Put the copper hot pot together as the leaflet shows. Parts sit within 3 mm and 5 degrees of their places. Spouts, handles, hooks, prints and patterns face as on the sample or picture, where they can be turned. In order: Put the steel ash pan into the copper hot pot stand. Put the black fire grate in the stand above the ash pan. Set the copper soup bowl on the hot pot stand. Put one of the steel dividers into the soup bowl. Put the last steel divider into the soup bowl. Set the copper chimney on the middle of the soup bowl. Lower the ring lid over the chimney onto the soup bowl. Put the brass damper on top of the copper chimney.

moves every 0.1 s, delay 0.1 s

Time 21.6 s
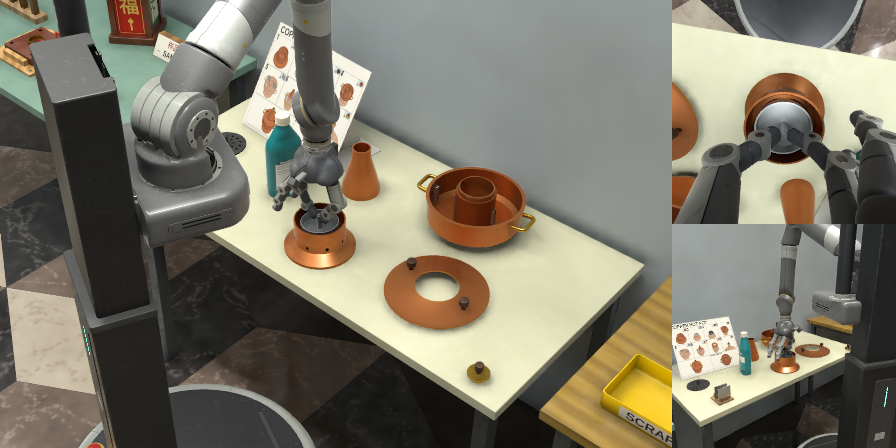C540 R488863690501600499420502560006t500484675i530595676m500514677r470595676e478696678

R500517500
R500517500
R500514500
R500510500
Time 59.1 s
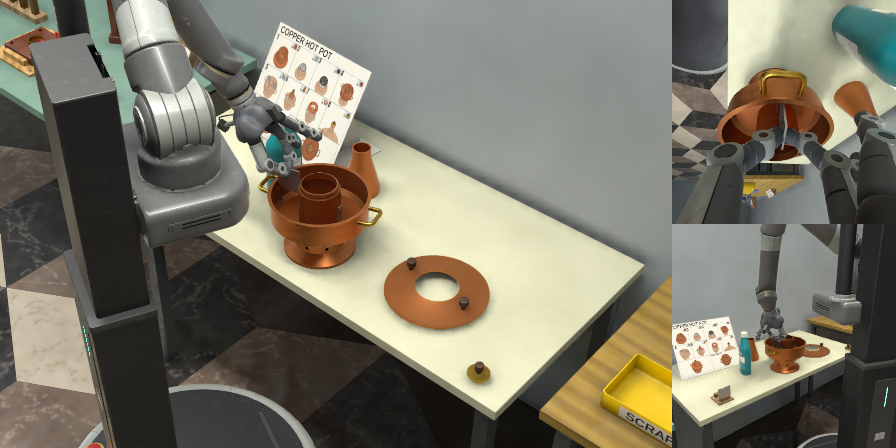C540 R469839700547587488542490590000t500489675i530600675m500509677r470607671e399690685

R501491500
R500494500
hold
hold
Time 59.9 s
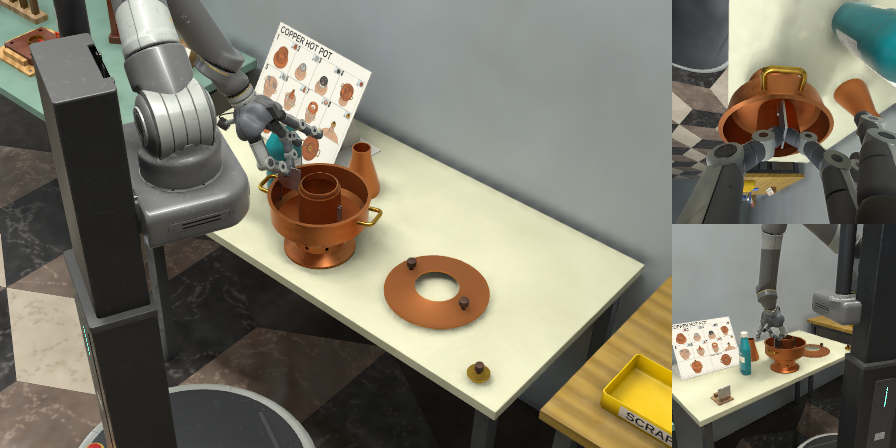C540 R470838700548587488542489590000t500489675i530600675m500508677r470607671e398690684

hold
hold
hold
R500501500
hold
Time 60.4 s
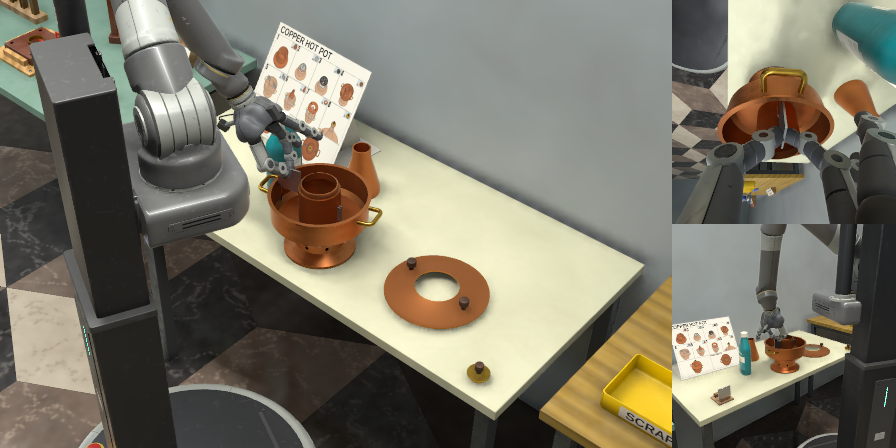C540 R470838700548587488542489590000t500489675i530600675m500508677r470607671e398690685

R500502500
R500503499
R500503499
hold
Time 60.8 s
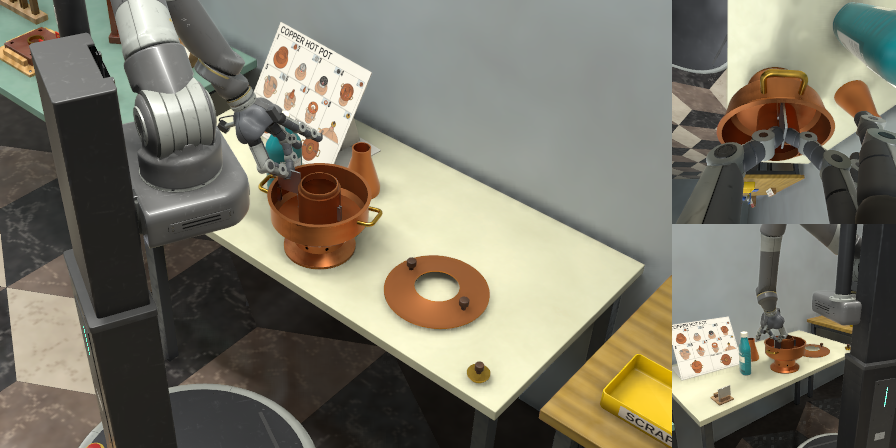C540 R470839700548587488542489590000t500489675i530600675m500508677r470607671e398691685

hold
hold
R500502500
R500505500
hold
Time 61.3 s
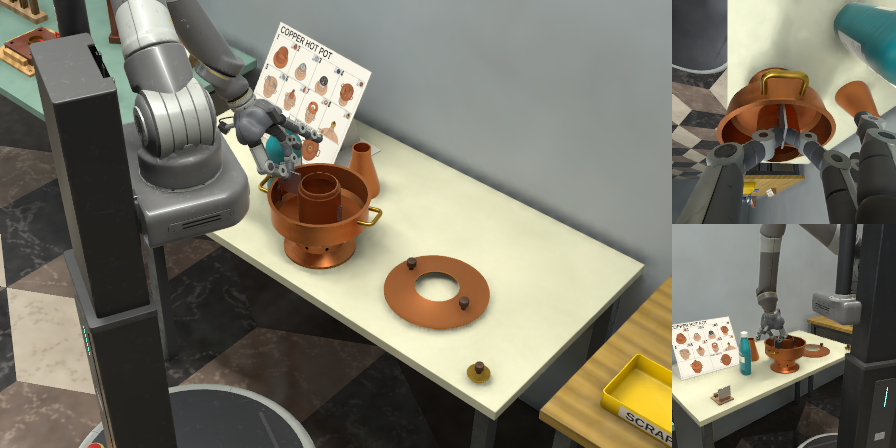C540 R470840700548587488542489590000t500489675i530600675m500508677r470607671e398692686

hold
R500501500
R500499501
hold
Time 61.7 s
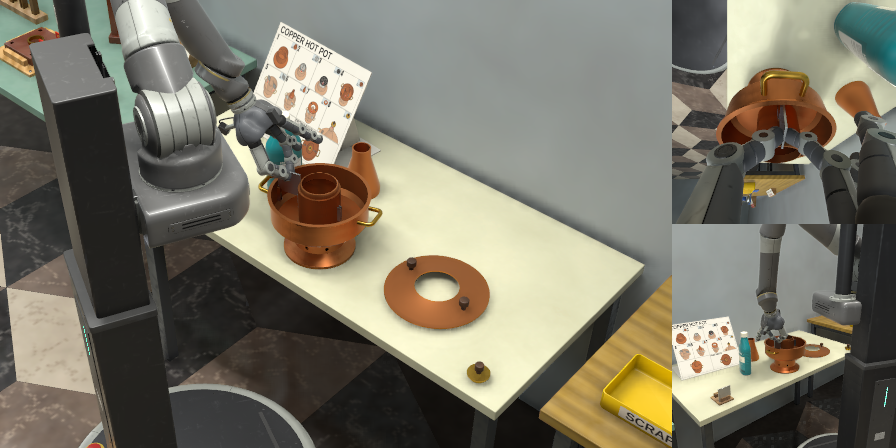C540 R470840700548587488542489590000t500489675i530600675m500509677r470607671e398692686

R500500500
R500502499
R500503500
hold
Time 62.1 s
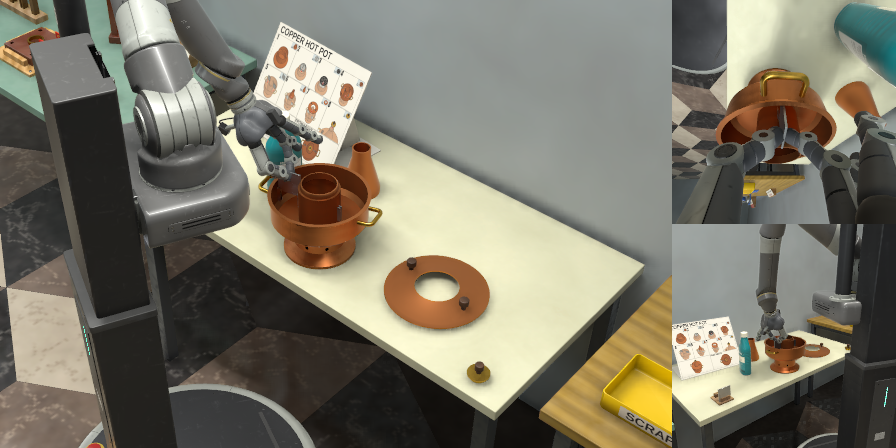C540 R470841700548587488542489590000t500489675i530600675m500508677r470607671e398692686

hold
hold
R500504499
R500509499
R500513500
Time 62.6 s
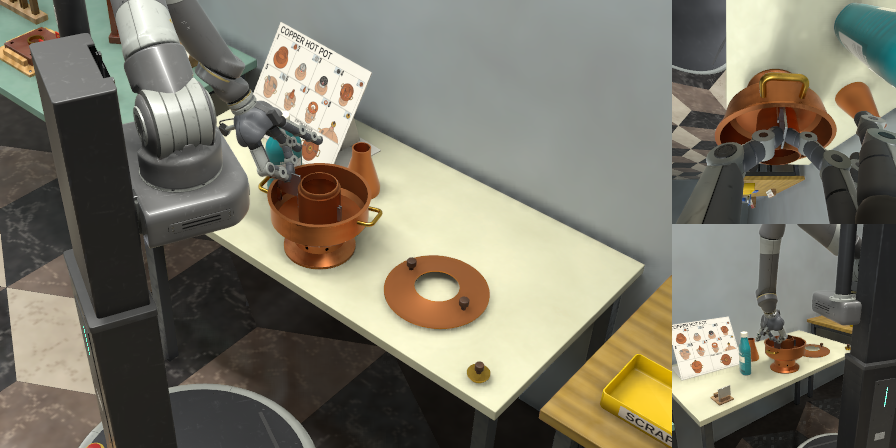C540 R470842700548587488542489590000t500489675i530600675m500508677r470607671e398693687

R500514500
R500514500
R500513500
R500509500
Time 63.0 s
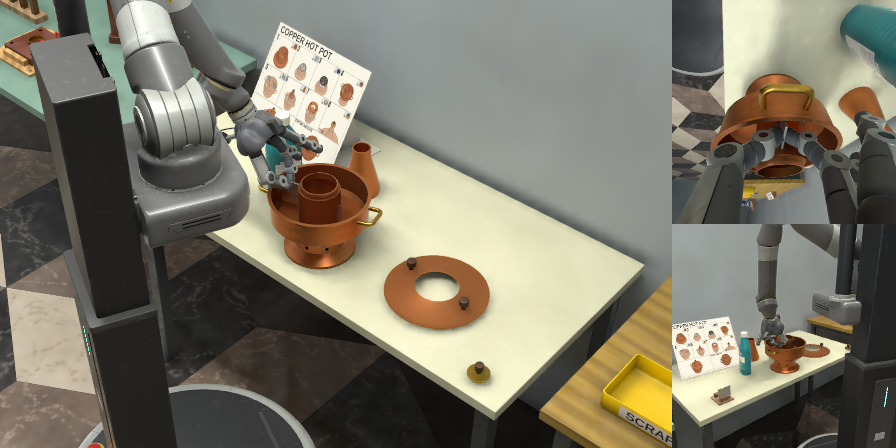C540 R470848700548587488542489590000t500489675i530600675m500508677r470607671e397699690

R500505500
R500503500
hold
hold
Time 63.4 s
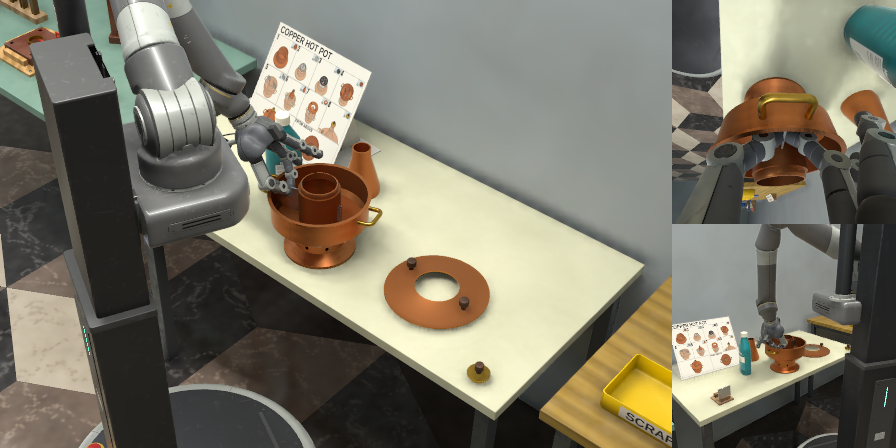C540 R470851700548587488542489590000t500489675i530600675m500508677r470607671e397702692

hold
Rt500509496m500486493r500501500
R500499500t500501500m500499500
Rt500498500m500501500
Rt500497500m500502500
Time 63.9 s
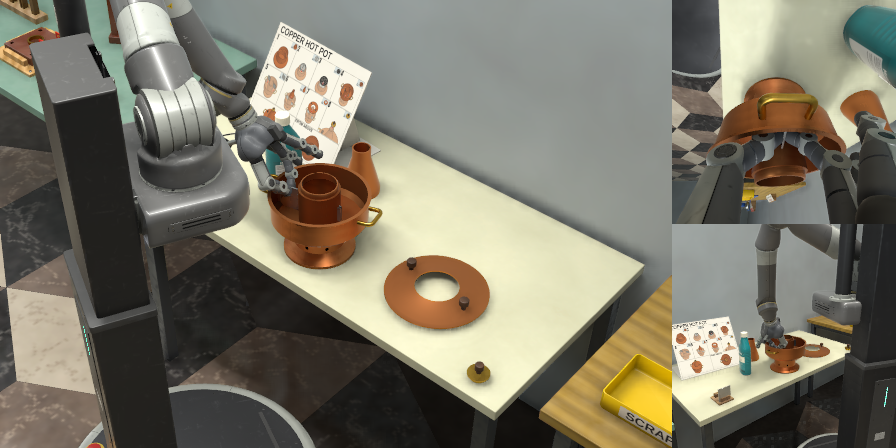C540 R470851700548587488542489590000t500488675i530600675m500510678r470607671e397702692

Rt500496499m500503499r500499501
R500499500t500495500i500507496m500505500r500505497
R500495500i500514491m500505500r500511492
R500490500i500514491r500509494
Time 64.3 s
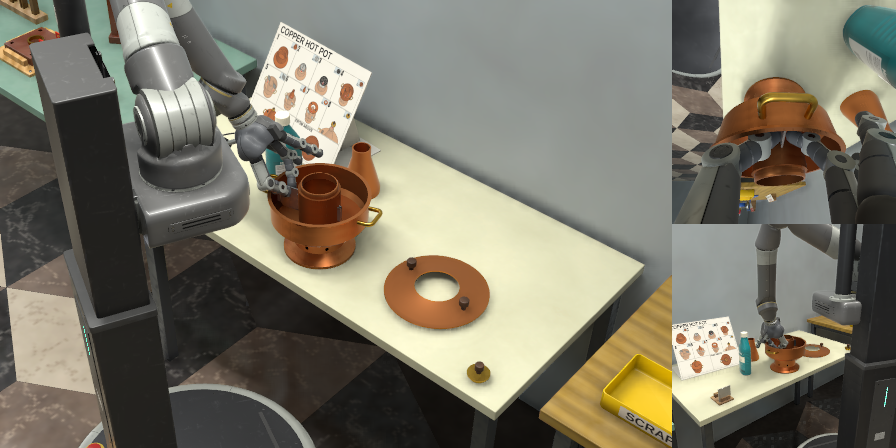C540 R470850700548587488542489590007t500483675i530603673m500514678r470609669e397701692

R499481499i500513491r500506495
R499471500500501500500i500513490r500506495
R496460503501501503500i500510492r500509493
R491454506502502506500i500507494
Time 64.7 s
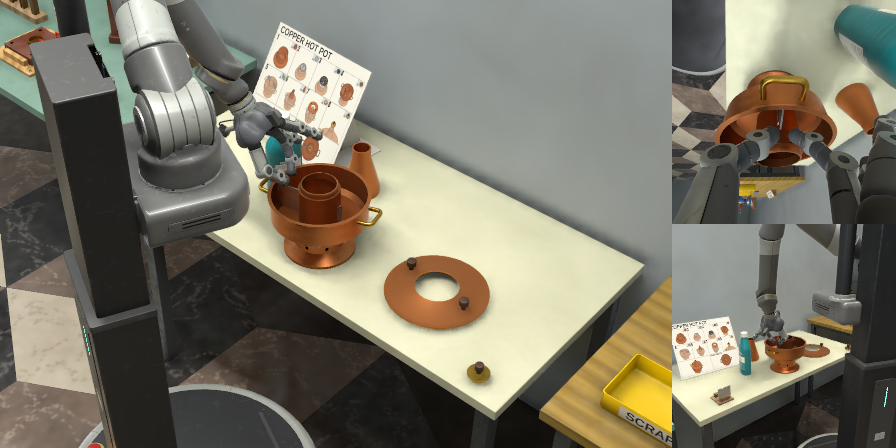C540 R469840701547588489542489590011t500482675i530620661m500516678r470618662e397693687

R483456511504503509500
R474463517505504511500
R466475523506505513500r500502498
R460487527507506514500
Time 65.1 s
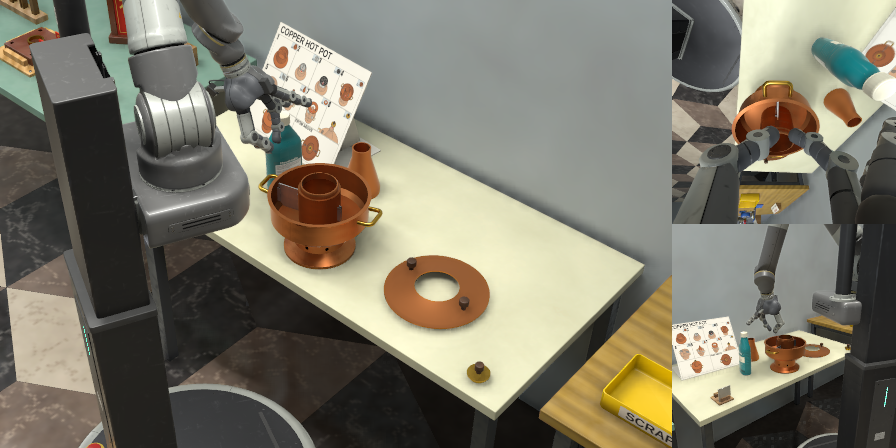C540 R459822707533594494548489587011t500482676i530624657m500516678r470623659e409672671

R458499528508506514500
R457507529508505514500
R458513528509505514500
R459517527510505515500r500503497
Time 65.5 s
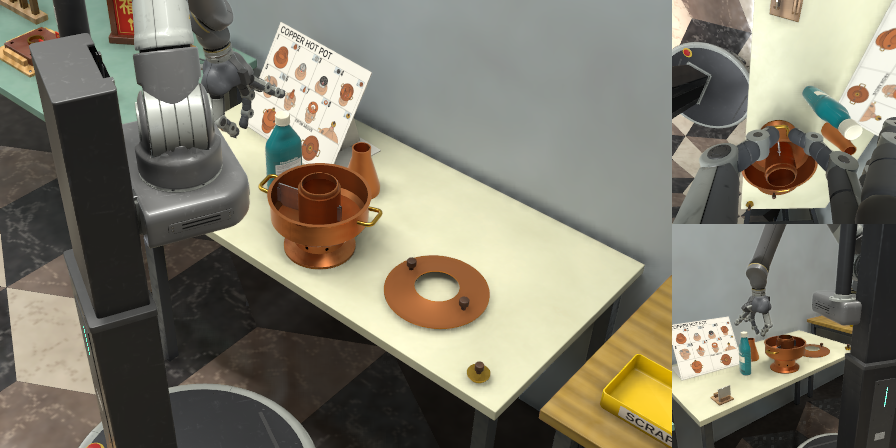C540 R440822719514599503557490582011t500482676i530624657m500516678r470623659e418668668

R459520526510504515500
R460522526510505514500
R460523526511505514500
R460525525511505514500
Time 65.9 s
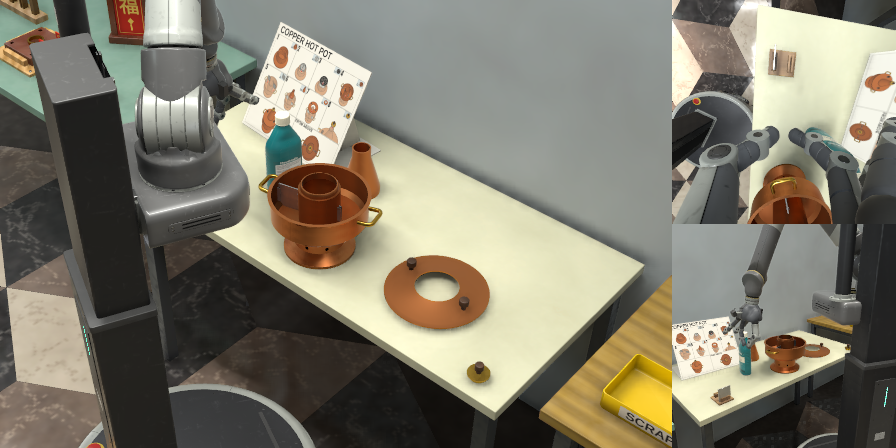C540 R422831731495598517564491576012t500482676i530624657m500516678r470622659e426673675

R463528524511505513500
R464531523512505513500
R466534521511504511500
R470536519509504509500
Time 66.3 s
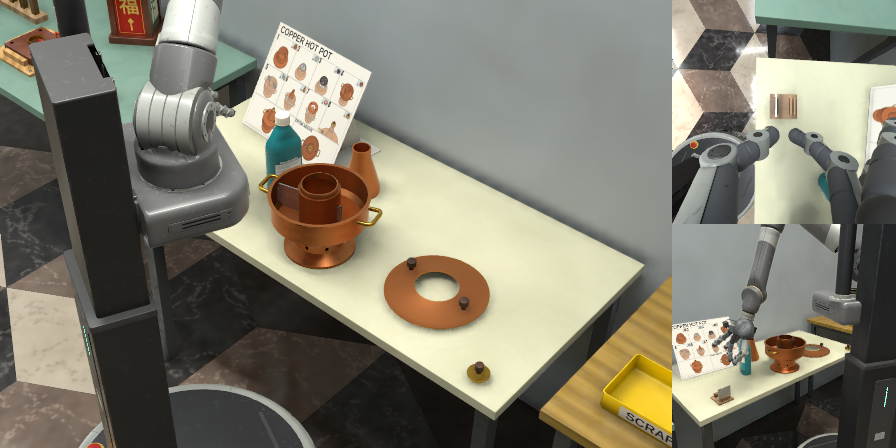C540 R406844741479592533571491570012t500482676i530624657m500516678r470622659e442686686

R477536514506503507500
R486533508
R493525503502501502500
R497517501
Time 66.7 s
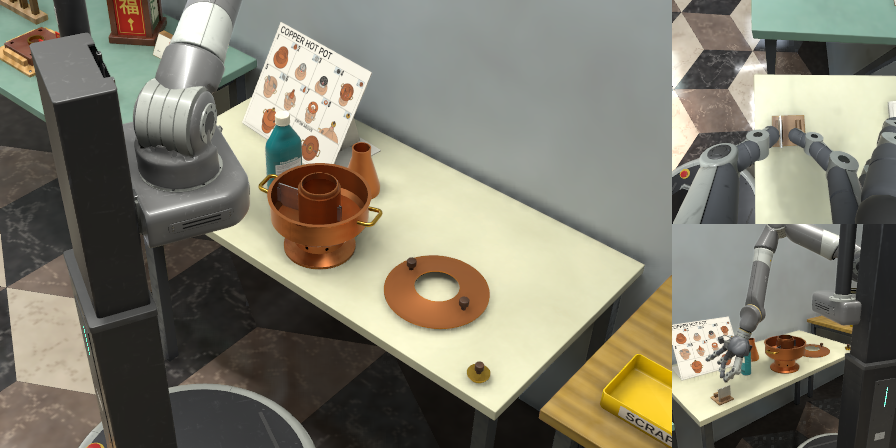C540 R397858747474588539574492567012t500482676i530624657m500516678r470622659e450706697

R499509500501500501500
R500503499
hold
hold
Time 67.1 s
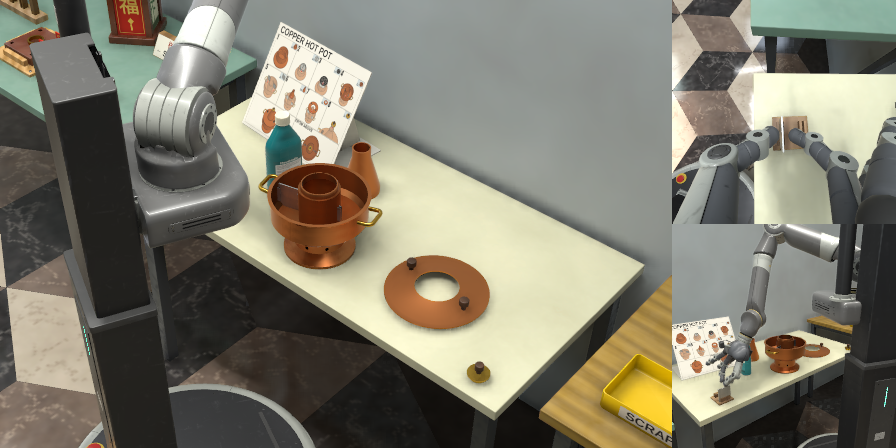C540 R397861747473587541574492567012t500482676i530624657m500516678r470622659e452711699

R500505500
R500511500t500503500m500496500r500502498
R500515500t500504500m500495500
R500516500
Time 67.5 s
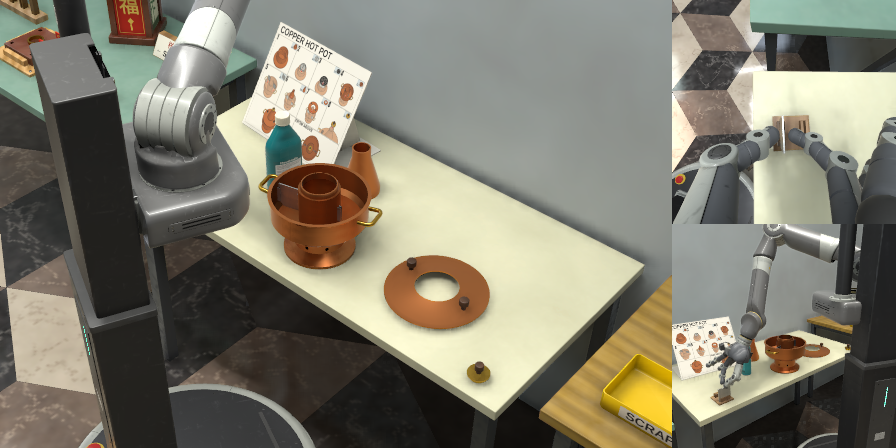C540 R397865747473587540574492567009t500482676i530624657m500515678r470622659e452714700

R500513500t500504500m500495500
R500509500t500504500m500495500
R500505500t500504500m500495500
Rt500502499m500496498
